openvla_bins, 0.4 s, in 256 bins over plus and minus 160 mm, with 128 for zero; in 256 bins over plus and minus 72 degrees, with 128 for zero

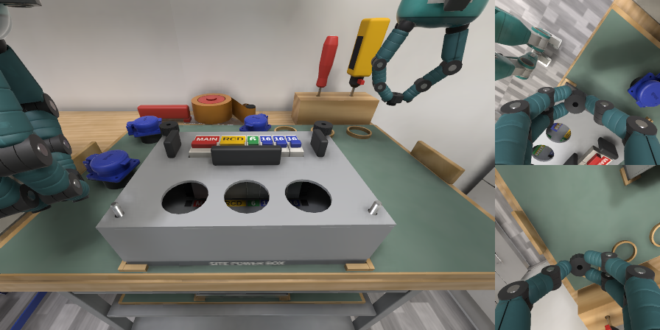R 253 -123 312, 0 79 61, -91 -25 32, 14, tips 0 -16 144, 12 16 146, -12 16 146. L -148 9 144, 1 81 58, -52 -49 70, 15, tips 0 16 145, 12 -15 146, -12 -17 146. Base. Head 0 37. Camera 217, 0 -80 -60

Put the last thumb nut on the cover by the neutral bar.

105 148 101 129 75 88 1 128 128 128 128 128 128 128 128 128 150 129 126 127 84 95 1 128 128 128 128 128 128 128 128 128 128 128 128 128 128
